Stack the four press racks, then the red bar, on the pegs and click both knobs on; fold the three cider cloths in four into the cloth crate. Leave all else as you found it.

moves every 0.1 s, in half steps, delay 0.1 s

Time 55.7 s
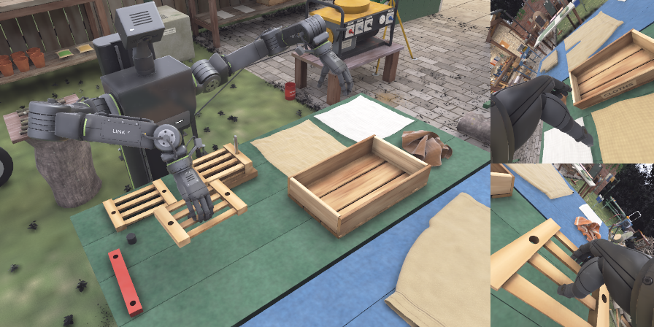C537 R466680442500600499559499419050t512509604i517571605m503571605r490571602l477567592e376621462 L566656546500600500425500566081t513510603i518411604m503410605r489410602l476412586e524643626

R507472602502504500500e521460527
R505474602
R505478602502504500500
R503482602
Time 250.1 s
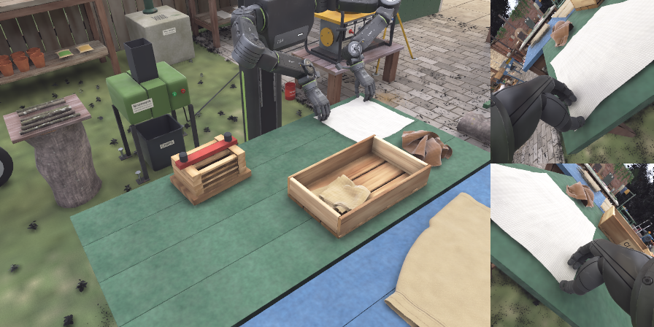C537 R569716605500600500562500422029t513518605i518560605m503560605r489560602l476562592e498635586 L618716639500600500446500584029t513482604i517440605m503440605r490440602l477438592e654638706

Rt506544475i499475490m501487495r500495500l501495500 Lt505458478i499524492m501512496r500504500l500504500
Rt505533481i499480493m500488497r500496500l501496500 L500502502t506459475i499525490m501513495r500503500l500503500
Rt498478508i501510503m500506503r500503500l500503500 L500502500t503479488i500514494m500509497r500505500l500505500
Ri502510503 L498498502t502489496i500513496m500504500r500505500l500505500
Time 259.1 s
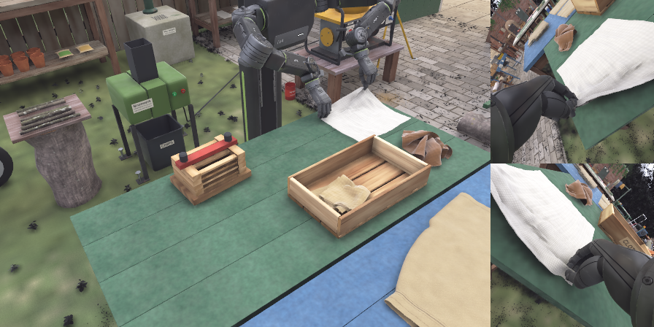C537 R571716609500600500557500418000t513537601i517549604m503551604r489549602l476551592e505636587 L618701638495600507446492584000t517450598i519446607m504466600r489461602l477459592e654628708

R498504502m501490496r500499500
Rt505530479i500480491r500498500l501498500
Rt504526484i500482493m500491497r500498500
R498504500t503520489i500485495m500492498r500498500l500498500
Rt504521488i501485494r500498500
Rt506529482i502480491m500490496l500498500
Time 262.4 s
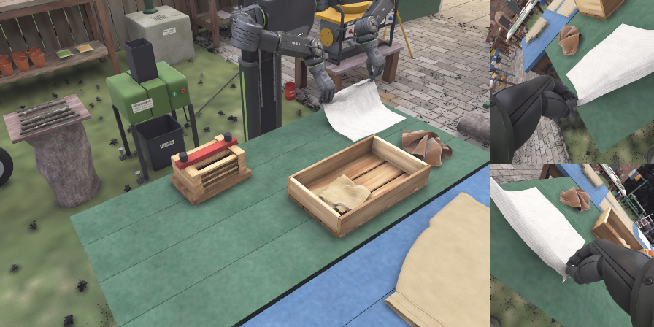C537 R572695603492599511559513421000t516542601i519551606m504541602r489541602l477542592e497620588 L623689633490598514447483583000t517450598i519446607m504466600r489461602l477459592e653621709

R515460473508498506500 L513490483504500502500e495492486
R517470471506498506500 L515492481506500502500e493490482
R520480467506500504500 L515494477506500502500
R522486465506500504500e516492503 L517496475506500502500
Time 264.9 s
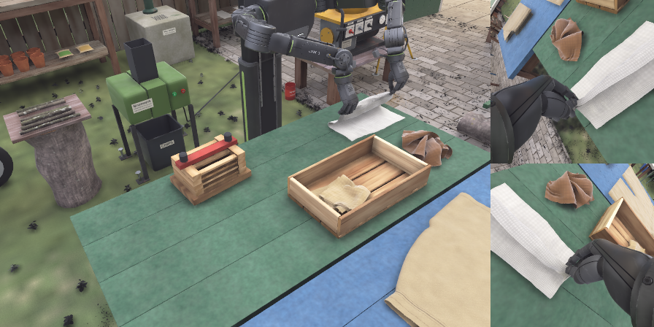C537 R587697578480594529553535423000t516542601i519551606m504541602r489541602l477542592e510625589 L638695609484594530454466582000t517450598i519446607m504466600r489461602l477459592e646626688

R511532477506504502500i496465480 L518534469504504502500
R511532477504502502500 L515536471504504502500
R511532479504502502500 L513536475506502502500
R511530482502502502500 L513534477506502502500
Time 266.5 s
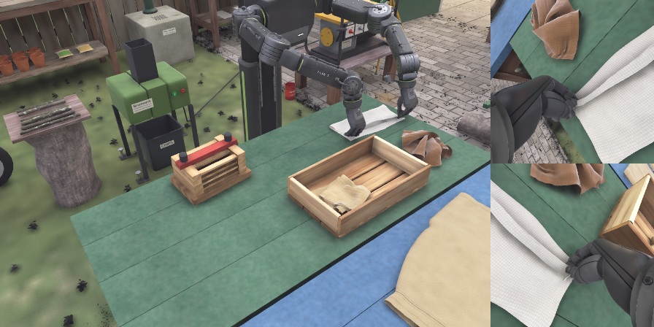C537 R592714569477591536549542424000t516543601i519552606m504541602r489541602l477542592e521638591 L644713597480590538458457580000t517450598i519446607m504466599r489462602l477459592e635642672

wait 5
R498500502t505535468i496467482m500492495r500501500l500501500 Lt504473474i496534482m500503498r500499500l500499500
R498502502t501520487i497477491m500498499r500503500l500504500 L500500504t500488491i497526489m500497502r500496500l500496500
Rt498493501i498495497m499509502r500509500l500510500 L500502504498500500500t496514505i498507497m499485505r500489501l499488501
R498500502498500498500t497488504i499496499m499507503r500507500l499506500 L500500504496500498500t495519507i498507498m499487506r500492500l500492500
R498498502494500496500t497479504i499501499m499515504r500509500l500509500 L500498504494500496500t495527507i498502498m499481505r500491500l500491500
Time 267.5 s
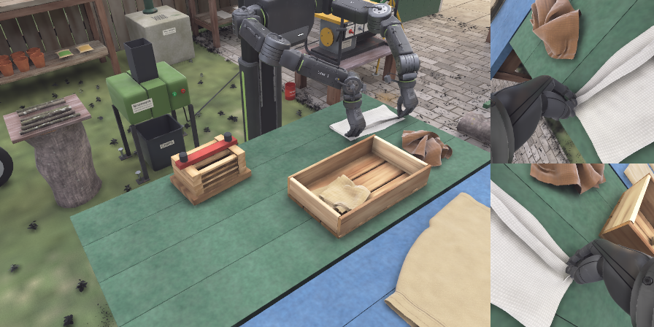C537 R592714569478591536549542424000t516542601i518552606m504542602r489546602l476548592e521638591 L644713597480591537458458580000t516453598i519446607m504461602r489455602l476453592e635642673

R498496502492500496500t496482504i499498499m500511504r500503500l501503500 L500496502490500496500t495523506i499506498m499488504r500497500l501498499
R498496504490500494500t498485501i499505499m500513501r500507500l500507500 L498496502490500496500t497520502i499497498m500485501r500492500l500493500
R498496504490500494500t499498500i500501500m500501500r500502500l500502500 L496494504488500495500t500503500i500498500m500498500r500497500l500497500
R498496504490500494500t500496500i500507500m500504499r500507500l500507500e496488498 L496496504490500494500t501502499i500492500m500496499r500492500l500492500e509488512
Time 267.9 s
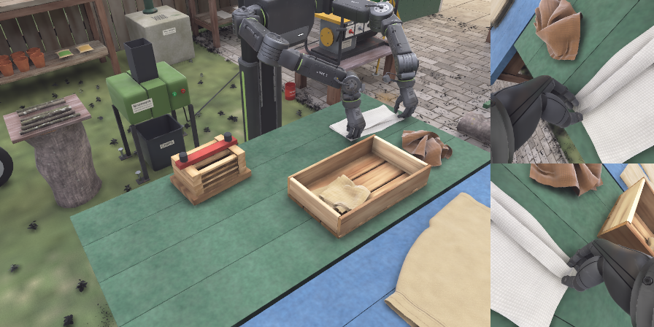C537 R592714569480593531550537422020t512522605i517553605m503557606r489553602l477555592e519637590 L644713597483593533457463582021t511480605i517449604m503443606r489448602l477446592e638641675

R498496502490500494500t501494500i500510501m500506500r500510500l500510500 L496496504490500496500t501504499i501488501m500495499r500490500l500490500
Ri500509500l501509500
Rm500505500 L498498504496500498500r500494500
Li500498500
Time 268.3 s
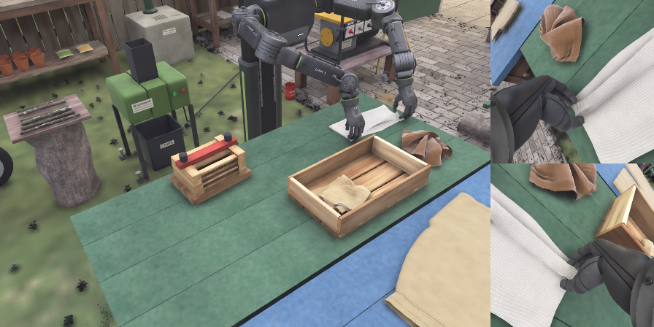C537 R592714569483595527551532420033t513517605i517562606m503562606r489563602l477564592e518635590 L644713598485595528456468584033t512483604i518438605m503438605r489438602l476436592e639639677

Rt500499500
hold
L500498502
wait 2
R498498504492500496500 L498498502494500498500
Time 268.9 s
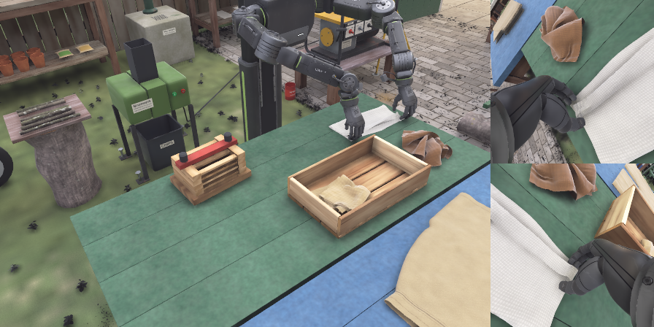C537 R592714569483595527551532420035t513516605i518563605m503563605r489564602l477565592e518635590 L644713598486595527456469584035t512484604i518437605m503437605r489437602l476435592e639639677

R498496504486498491500 L496496504488500493500
R498494506479496487500 L496492506479500489500
R498492506473494483500 L494492508473500485500
R496494508469494480500 L492494510469500484500
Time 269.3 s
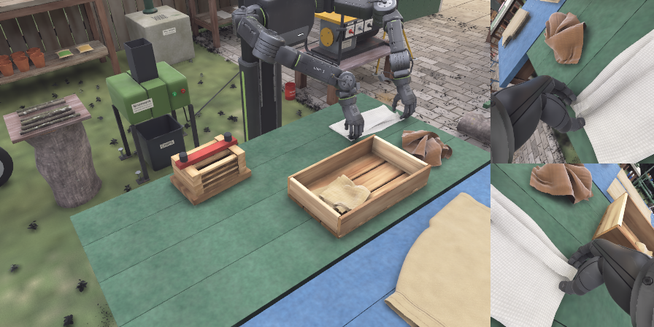C537 R592713569489598516554519418035t513516605i518563605m503563605r489564602l477565592e515633589 L644712598491598517454481587035t512484604i518437605m503437605r489437602l476435592e642637681

R496498510469494478500 L492498510469500484500e519488529
R496500510469492476500 L492500510469500484500
R496502510469492476500 L492502510469500484500
R496504510469492476500 L492504510467500484500
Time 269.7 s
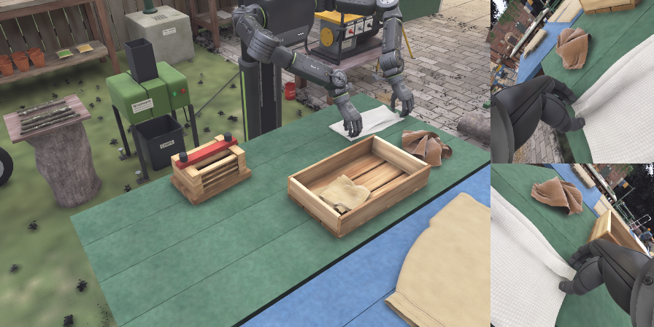C537 R592713569502600497559496419035t513516605i518563605m503563605r489564602l477565592e510633588 L643713598501600499453502588035t512484604i518437605m503437605r489437602l476435592e646636687

R496504510469492476500 L494504510467500482500
R500502506471490477500e476528497 L496504506467500482500
R502500502473488479500 L498502502469500482500
R508500494483488485500 L500500494477502487500
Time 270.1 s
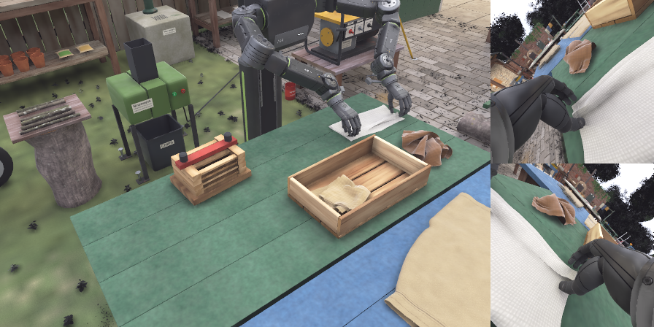C537 R592714570516597480561474425035t513516605i518563605m503563605r489564602l477565592e506638587 L643713599511597480455523586035t512484604i518437605m503437605r489437602l476435592e649643693

R513498489490490492500 L505498488484500493500
R517500483498492498500 L507500482492500498500e493504486
R517500481500494500500 L509500478e491500482
R519500481500494500500 L511498479
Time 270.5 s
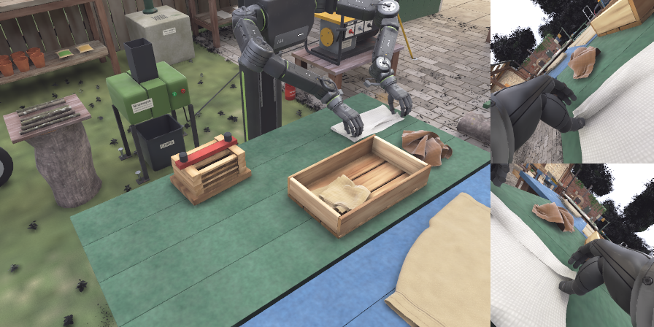C537 R595714567520595478564470430035t513516605i518563605m503563605r489564602l477565592e506640587 L644713596514595473456530584035t512484604i518437605m503437605r489437602l476435592e648645692

R519498481500494500500 L513498479
R521498479498494500500 L513496477
R521498479498494498500 L513498477
R521498481500494498500 L511498479
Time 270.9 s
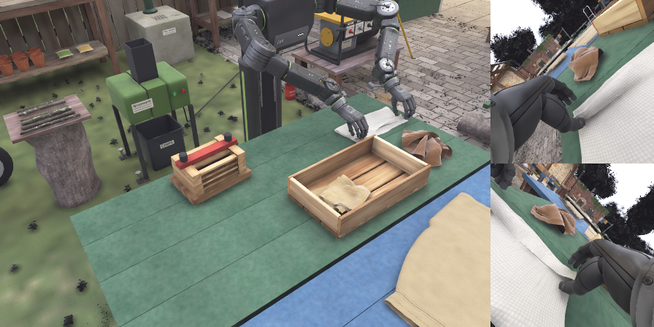C537 R599713563521595478567470432035t513516605i518563605m503563605r489564602l477565592e508640588 L646713591514595473456530584035t512484604i518437605m503437605r489437602l476435592e647645689

R519498483500494500500 L511498479
R519498483500494500500t499499499 L511496479
R519498483500494500500e524498505 L511496479
R519498485500494500500e524500505 L511498481
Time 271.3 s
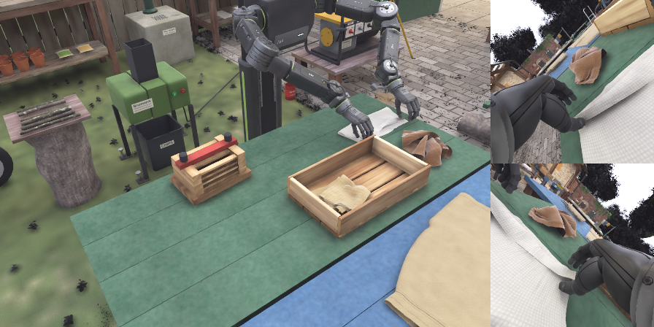C537 R602714560522595479569470434036t512515604i518563605m503563605r489564602l477565592e511640588 L648713587514595473456530584035t512484604i518437605m503437605r489437602l476435592e645645686

R517498487500494498500e520498505 L509498484
R512498491t500501501 L507498488
R508498494498496500500 L504496492
hold
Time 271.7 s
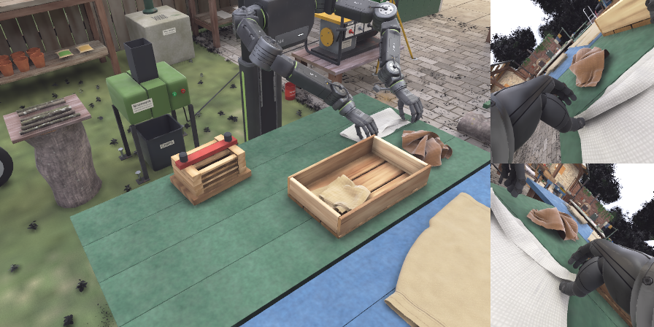C537 R605714558523595480571470436036t512515604i518563605m503563605r489564602l477565592e514639589 L650713585514595473456530584035t512484604i518437605m503437605r489437602l476435592e644645684

Rt501501500 L500498500
R500498500t501500500
hold
hold
hold
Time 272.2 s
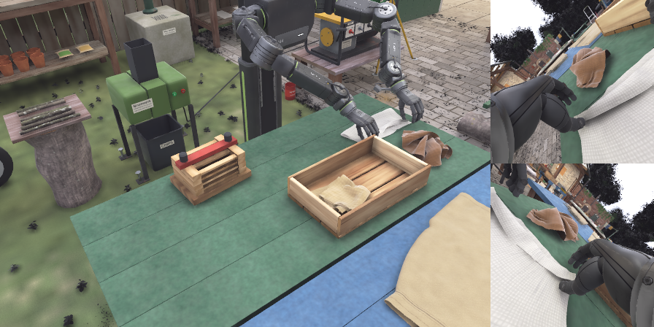C537 R605713558523595480571470437035t513516605i518563605m503563605r489564602l477565592e514639589 L650713584514595473456530584035t512484604i518437605m503437605r489437602l476435592e643645684

R500498502498500496500 L500498502496500498500
R502496500496500494500 L502498500494500496500
R504496498 L504496498494500496500
R508494496 L504492494
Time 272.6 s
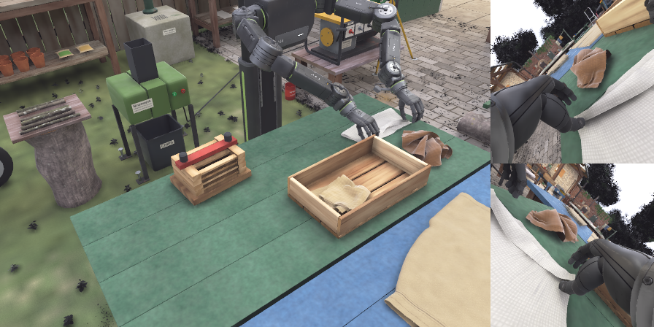C537 R606713557525594478571467438035t513516605i518563605m503563605r489564602l477565592e514641589 L651713584516594471456533584035t512484604i518437605m503437605r489437602l476435592e644646684

R512488495498500498500 L504486492
R514482495 L505480488
R516478493 L505478488
R516478491 L507478486e491484484
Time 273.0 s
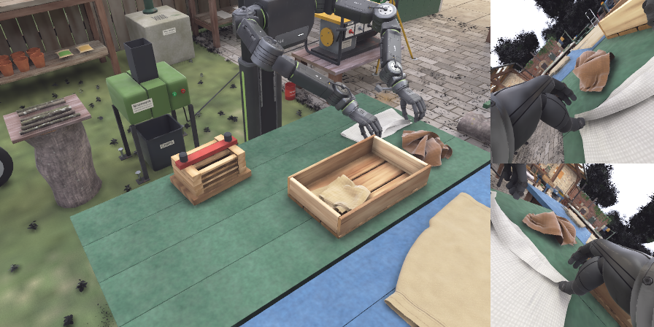C537 R608711556526594478570466438035t513516605i518563605m503563605r489564602l477565592e515640589 L652710582516594470456534583035t512484604i518437605m503437605r489437602l476435592e643645683

R521478487 L509480484e489486481
R523480483 L511482481e485486475
R525484481 L513488477e481494473
R525488481 L513490475
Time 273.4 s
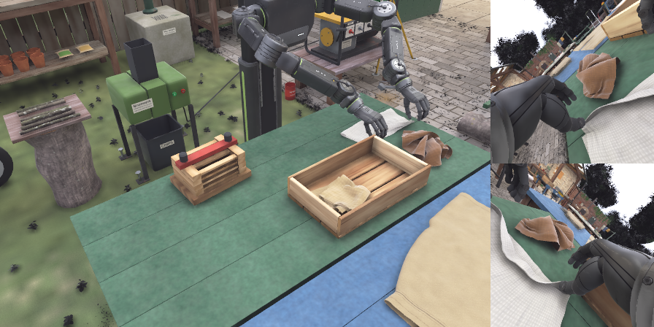C537 R613708553526594478570466438035t513516605i518563605m503563605r489564602l477565592e519638591 L654708578516594470456534583035t512484604i518437605m503437605r489437602l476435592e641643680

R517492487 L509492482
hold
hold
hold
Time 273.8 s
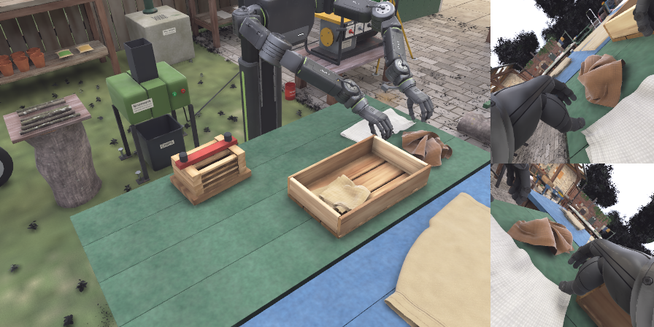C537 R615707551526594478570466438035t513516605i518563605m503563605r489564602l477565592e522638592 L655707576516594470456534583035t512484604i518437605m503437605r489437602l476435592e640643678

L498498502
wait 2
R496486510504498504500 L494486508504504502500
R489474518508496510500e498470498 L487472515510508504500
R483460529513494517500 L479458527518512509500
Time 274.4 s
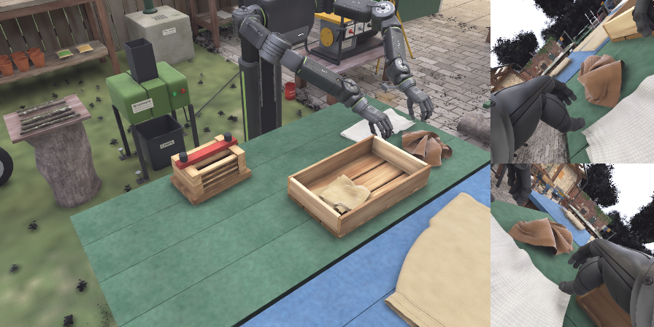C537 R614705552524595480572469438035t513516605i518563605m503563605r489564602l477565592e522635591 L654705577514595472457532585035t512484604i518437605m503437605r489437602l476435592e640640678

R476456537517492521500 L470454535523516511500
R472466543521492525500e484462497 L462464540527516513500
R468480547521494527500 L458476542529514511500
R462492546523494527500 L454490544531512512500e502474504
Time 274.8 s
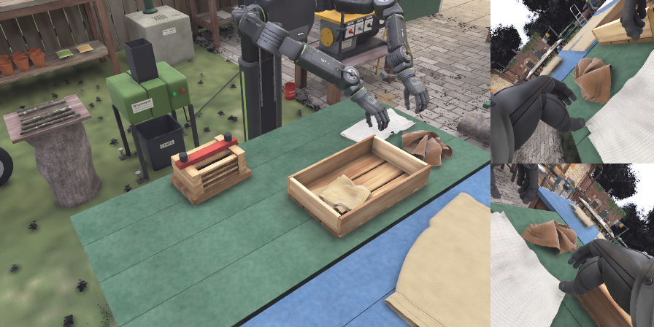C537 R610700559511599491577485438035t513516605i518563605m503563605r489564602l477565592e519628591 L649699583506599485464516592035t512484604i518437605m503437605r489437602l476435592e642629680

R458494544521494527500 L450494544533512512500e502486504
R454498544521494527500 L446496547533512512500e502492502
R450498544521496527500 L442498547533512512500e498488500
R450498540519496525500 L444498545531512512500
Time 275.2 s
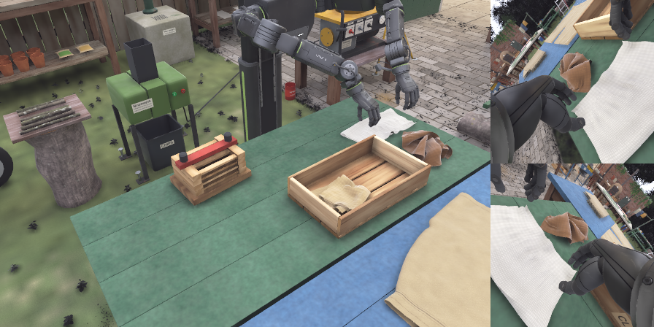C537 R602699567496600503580505440035t513516605i518563605m503563605r489564602l477565592e516623590 L640699591499600504469496595035t512484604i518437605m503437605r489437602l476435592e642626682

R454498534517496523500 L448500540528510509500
R463500528513496519500 L456500532522508507500
R471500521509498512500 L469498525516504505500
R483498513506498508500 L481498515
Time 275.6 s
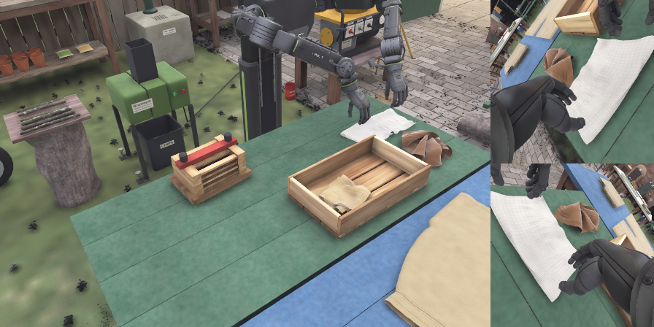C537 R595699572484598511580519443035t513516605i518563605m503563605r489564602l477565592e514622590 L632699597495598518475481595035t512484604i518437605m503437605r489437602l476435592e642624681

R492498508 L490498508504502502500
L496498504
hold
hold
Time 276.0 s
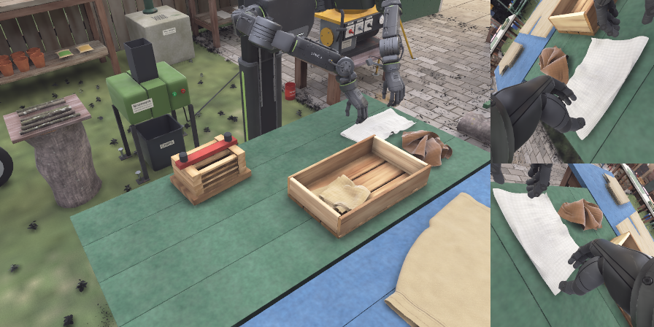C537 R594699573482598512580521444035t513516605i518563605m503563605r489564602l477565592e513622590 L631699598495598520476479595035t512484604i518437605m503437605r489437602l476435592e642624681

hold
R500506502500502500500 L500506504500498500500
R500512504500504500500 L502514504500496500500
R502522506500506500500 L504524506500494500500
R504530508500506500500 L506530508500492500500
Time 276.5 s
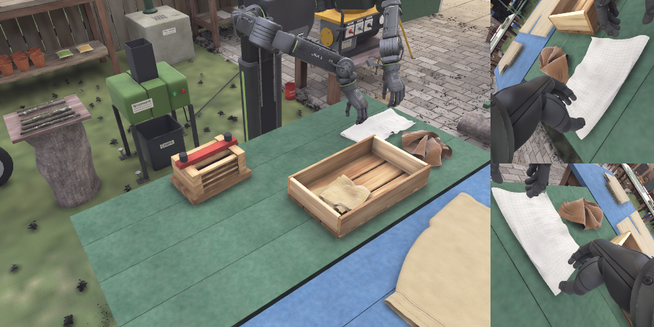C537 R594701573483598513579521443035t513516605i518563605m503563605r489564602l477565592e514623590 L631700598494598520474479594035t512484604i518437605m503437605r489437602l476435592e642625681

R504534510500508500500 L506534510500490500500
R504536510500508500500 L506534510500490500500e496514492
R504536510498508500500e512532501 L506534508500492500500
R504534508498508498500 L506534508500492500500
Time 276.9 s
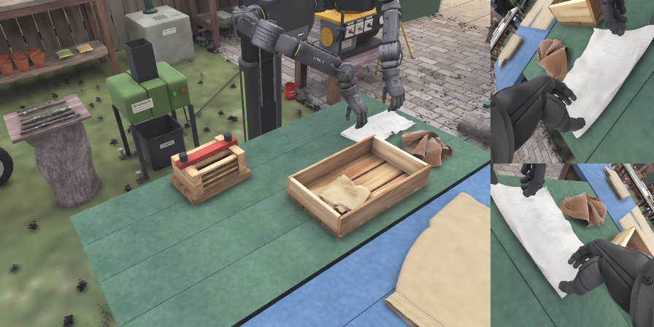C537 R595707574483598514576522439035t513516605i518563605m503563605r489564602l477565592e517626590 L633706600493598520469479593035t512484604i518437605m503437605r489437602l476435592e642628681

R504530508500506498500 L506532508500492500500
R504526506500506500500 L504528508
R502520506500504500500 L504520506500494500500
R502516506 L502514506
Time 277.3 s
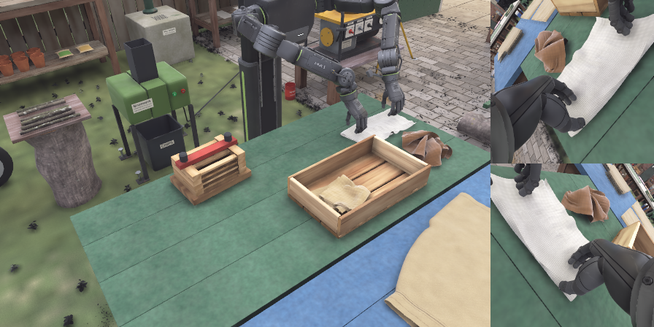C537 R596712575484598514574521436035t513516605i518563605m503563605r489564602l477565592e518630590 L634712601492598520466479591035t512484604i518437605m503437605r489437602l476435592e642630680

R500508504500502500500
hold
L500500502
hold
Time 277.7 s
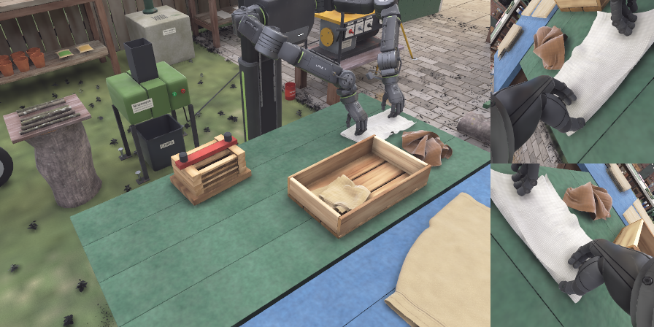C537 R596714575484598514573521435035t513516605i518563605m503563605r489564602l477565592e519631590 L634713601492598520464479591035t512484604i518437605m503437605r489437602l476435592e642631680

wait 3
R498500502 L498500502
R498502502
L498502502
R498502504
R498502504
